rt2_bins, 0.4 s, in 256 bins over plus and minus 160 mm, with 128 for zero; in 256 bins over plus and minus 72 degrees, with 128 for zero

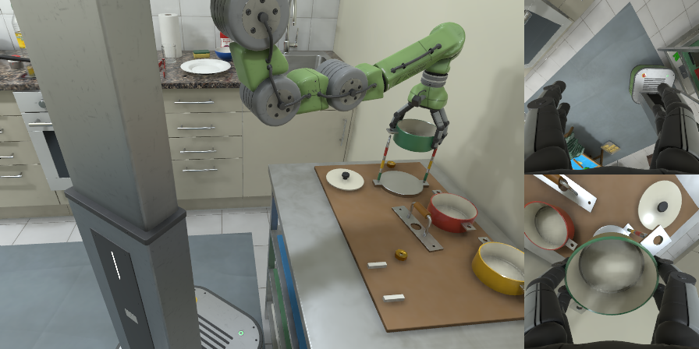R 522 -473 192, 1 1 -100, 17 99 1, 104, tips 19 -60 148, 18 60 148, -18 60 148, -18 -60 148. L 325 477 195, 0 0 -100, 0 -100 0, 126, tips 18 74 147, 18 -74 147, -18 -74 147, -18 74 147. Base. Camera -460 -579 629, 70 44 -56, 55 -83 3

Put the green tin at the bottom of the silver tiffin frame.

0 128 128 121 128 128 128 75 128 128 128 128 128 128 128 128 128 128 128 128 128 128 128 128 128 128 0 128 128 128 128 128 128 128 128 128 128 128 128 128 128 128
